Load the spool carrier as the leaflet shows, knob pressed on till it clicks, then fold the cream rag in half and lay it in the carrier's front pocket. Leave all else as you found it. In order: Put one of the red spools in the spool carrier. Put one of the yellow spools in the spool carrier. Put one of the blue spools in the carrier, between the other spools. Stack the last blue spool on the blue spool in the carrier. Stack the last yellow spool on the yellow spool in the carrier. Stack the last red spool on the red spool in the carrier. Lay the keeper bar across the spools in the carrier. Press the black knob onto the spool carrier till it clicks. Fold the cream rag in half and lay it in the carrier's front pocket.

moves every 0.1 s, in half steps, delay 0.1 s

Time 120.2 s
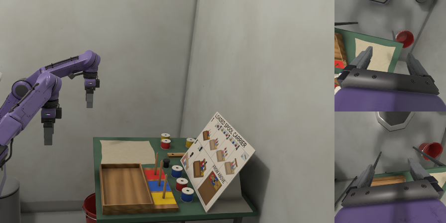C519 R405647559500600500474500597094e384629487 L422640655500600500474500597094e349624640

hold
R500498500 L500498500
R500492500e500492500 L500492500e500492500
R500484500e500484500 L500484500e500484500
R500474500e500474500 L500474500e500474500
R500466500e502466500 L500466500e500464500
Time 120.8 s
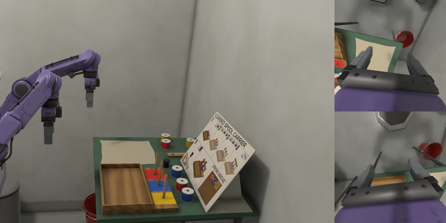C519 R405645559500600500474500597094e384628487 L422639655500600500474500597094e349623640

R500458500e502456500 L500456500e500456500
R500448500e500448500 L500448500e500448500
R500440500e496442502 L500438500e504446500
R500430500e492436505 L500430500e508448501
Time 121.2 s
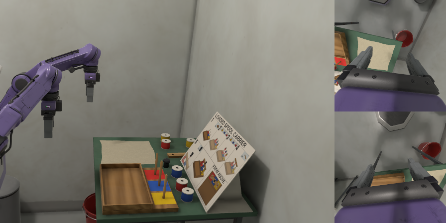C519 R405639559500600500474500597094e384622487 L422633655500600500474500597094e349617640

R500432500e494438505 L500432500e508446501
R498434500e496438502 L500436500e506446501
R498440500e498442500 L500440500e502444500
R500442500e500442500 L500442500e500444500
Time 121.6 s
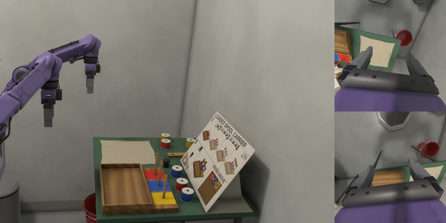C519 R405627559500600500474500597094e383612488 L422621655500600500474500597094e351608640

R500444500e500444500 L500442500e500444500
R500446500e502444498 L500446500e498442500
R500444500e500444500 L500444500e498442500
R500442500e500442500 L500442500e500444500
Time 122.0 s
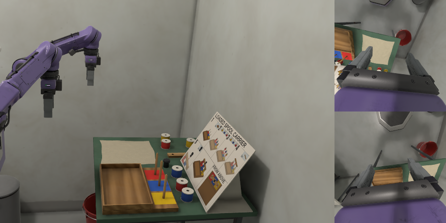C519 R405618559500600500474500597094e383602488 L422612655500600500474500597094e351599640

R500442500e500444500 L500442500e500444500
R500444500e500444500 L500444500e500444500
R500444500e500444500 L500444500e500444500
R500444500e500444500 L500444500e500444500
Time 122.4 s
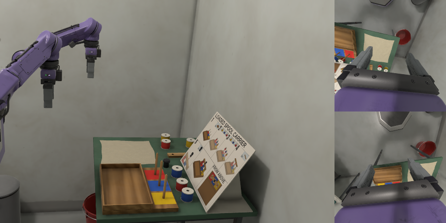C519 R405609559500600500474500597094e383593488 L422602655500600500474500597094e351590640

R498444500e500444498 L500444500e498444500
R498442500e500444500 L500442500e500444500
R500444500e500444500 L500444500e500442500
R500446500e502444498 L500444500e498442500
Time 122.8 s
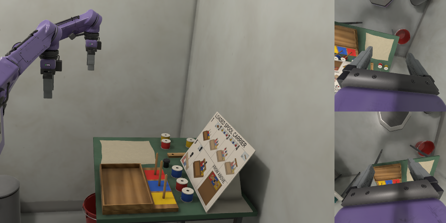C519 R405600559500600500474500597094e383584488 L422593655500600500474500597094e351581640

R500444500e500444500 L500444500e498442500
R500442500e498442500 L500440500e500444500
R500442500e500444500 L500442500e500442500
R500442500e500444500 L500442500e500442500
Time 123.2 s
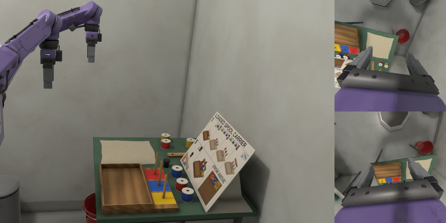C519 R405591559500600500474500597094e383575488 L422584655500600500474500597094e351572641

R500444500e500444500 L500444500e498442498
R500444500e500444500 L500444500e500442498
R500444500e500444500 L500444498e498442500
R500442500e500444500 L500442498e500444500
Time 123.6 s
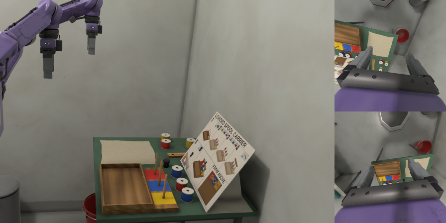C519 R405582559500600500474500597094e383566488 L422575655500600500474500597094e351563640

R500442500e500444500 L500442500e500444500
R500442500e500444500 L500442500e500444500
R500444500e500444500 L500444500e500444500
R500446500e500444498 L500444500e498444500
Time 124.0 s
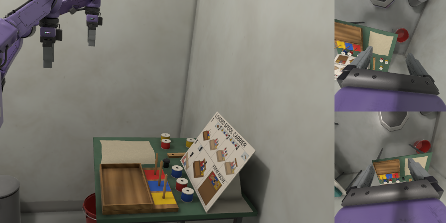C519 R405572559500600500474500597094e383557488 L422566655500600500474500597094e351553640

R498444500e500444498 L498444500e498444500
R498446498e500446498 L498446500e498442500
R498450500e504448498 L500450500e494442499
R500458500e507452493 L500458500e490440499
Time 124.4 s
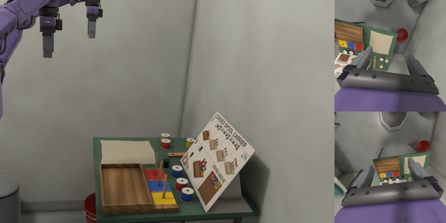C519 R405564559500600500474500597094e383548488 L422557655500600500474500597094e350544640

R500468500e508462495 L500468500e492452499
R500478500e504476498 L500478500e496468498
hold
L500494500
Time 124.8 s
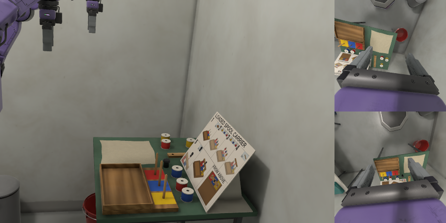C519 R405559559500600500474500597094e384541487 L422552655500600500474500597094e349536640

hold
hold
B501500499
B507500494
B519500483
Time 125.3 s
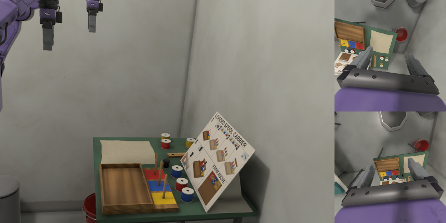C519 R405558559500600500474500597094e384541487 L422552655500600500474500597094e349536640

B533499469
R516504498 B545498458
L520506496 B554498450
B561497446
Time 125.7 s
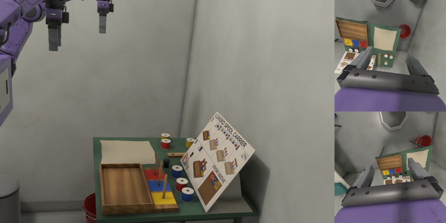C519 R415558555501600500482500598094e389541485 L440551649501600500482500598094e367536640

R502500496 B564497441
B563496442
B559497446
B553497453
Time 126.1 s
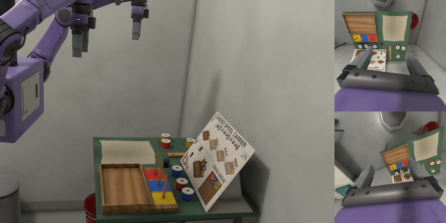C519 R440558543500600500499500600094e401541478 L480552631500600500499500600094e405536635

R496498500 B544498462
B532499472
L490496505 B518499485
R488496505
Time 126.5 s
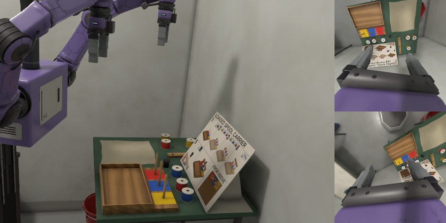C519 R456559531499600500510500599094e408541472 L506552614499600500510500599094e432536627

L485494508
hold
hold
hold
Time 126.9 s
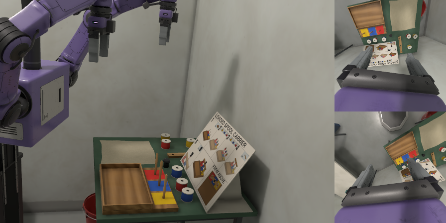C519 R455558532500600500511500599094e409541472 L506551614500600500511500599094e433536627

hold
hold
hold
hold
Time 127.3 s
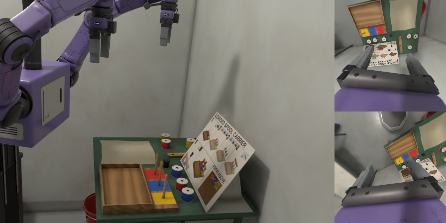C519 R456559531500600500511500599094e409541472 L507552614500600500511500599094e433536627

hold
hold
L505526510500500500497 B500500500
L506552521500500500492
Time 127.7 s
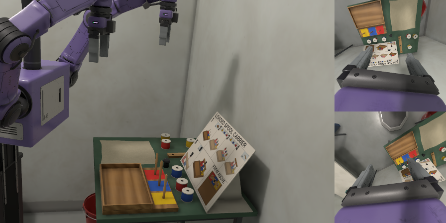C519 R455558531500600500511500599094e409541472 L506552614500600500511500599094e433536627

L510584537
L513608547500500500495
L515624553
L518632555500500500495
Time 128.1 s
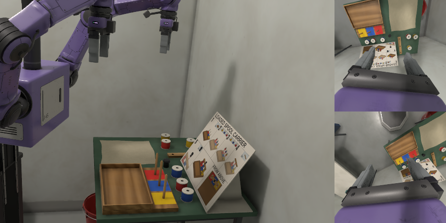C519 R455558531500600500511500599094e409541472 L508563618500600500511500599081e429534630

L518634555
L516632555500500498495
L516632555
L516632557500500498495
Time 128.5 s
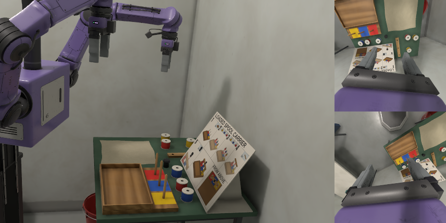C519 R456558531500600500511500599094e409541472 L511584627499600500511500599071e428533635

L516632557
L516632557
L516632557
L516630559
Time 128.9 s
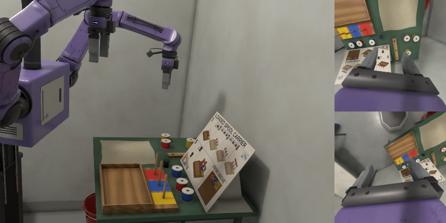C519 R456558531500600500511500599094e409541472 L513605636500600499511501599066e431535640

L516630561
L515628565502500500497
L515628567
L517628569
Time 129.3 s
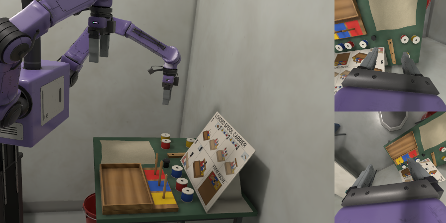C519 R455558531500600500511500599094e409541472 L516627646500600500511501599063e438541645

L517628569e553558543
L517628569
L517628567
L517628565500500498500
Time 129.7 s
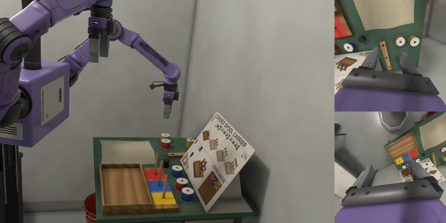C519 R456558531500600500511500599094e409541472 L519647656499600500512500599063e447549651

L514628559
L513626553
L510610539
L507588525
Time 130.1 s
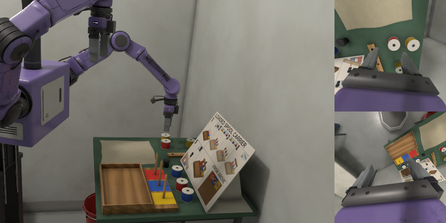C519 R456558531500600500511500599094e409541472 L521668666499600500512500599063e455562656

L503554514
L503526506
hold
hold
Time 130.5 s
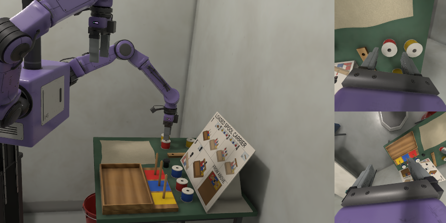C519 R456558531500600500511500599094e409541472 L522680670500600500512500599063e459570658

hold
hold
L500516498
L498532496
L497542494
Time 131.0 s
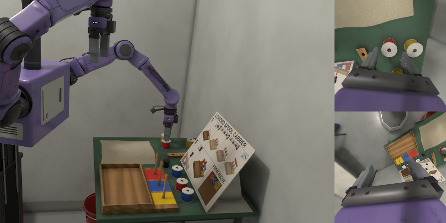C519 R456558531500600500511500599094e409541472 L522680670500600500512500599063e459570658

L497540494
L498530496
L498520498
hold
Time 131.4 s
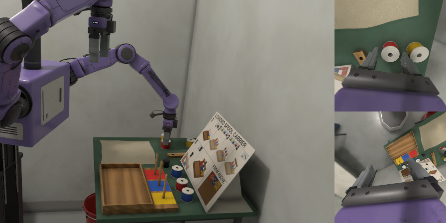C519 R456558531500600500511500599094e409541472 L522687669500600500512500599063e461574658

hold
hold
L500500500500500500472
hold
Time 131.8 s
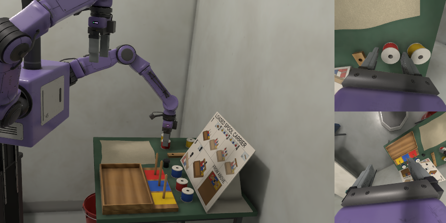C519 R456558531500600500511500599094e409541472 L522688669500600500512500599063e462575658

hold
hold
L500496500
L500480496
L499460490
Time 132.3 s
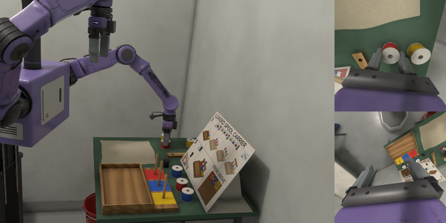C519 R456558531500600500511500599094e409541472 L522688669500600500512500599046e462575658

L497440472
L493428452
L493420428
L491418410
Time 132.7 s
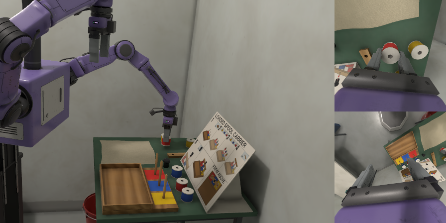C519 R456558531500600500511500599094e409541472 L521680665500600500512500599047e459569656

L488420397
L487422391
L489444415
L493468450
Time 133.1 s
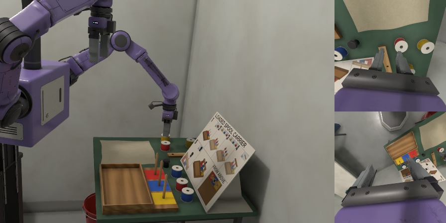C519 R456558531500600500511500599094e409541472 L520669652501600500512500599035e456558647

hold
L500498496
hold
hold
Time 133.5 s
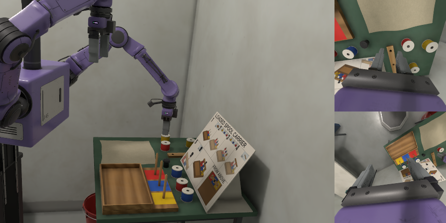C519 R456558531500600500511500599094e409541472 L519663644500600500512500599035e454554644

hold
L501482506500500500508
L504466518500500500519
L508464541
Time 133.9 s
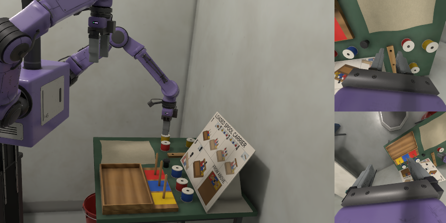C519 R456558531500600500511500599094e409541472 L519663644500600500512500599037e454554644

L510476561500500500510
L511506573
L511538573
L507576568
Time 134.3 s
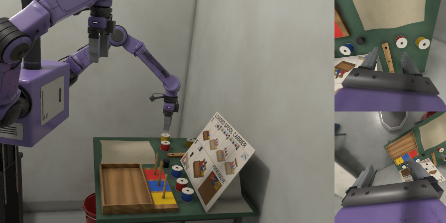C519 R455558531500600500511500599094e409541472 L520658652500600500512500599064e453554648

L502602558
L498602540
L496588522
L499556510
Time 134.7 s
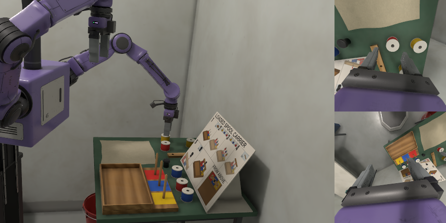C519 R456558531500600500511500599094e409541472 L521672662499600500512500599064e457563653

hold
hold
hold
hold
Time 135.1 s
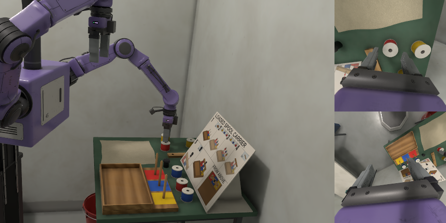C519 R456558531500600500511500599094e409541472 L521679663500600500512500599064e460568654

L498518500
L498534500
L498544500
L500542500
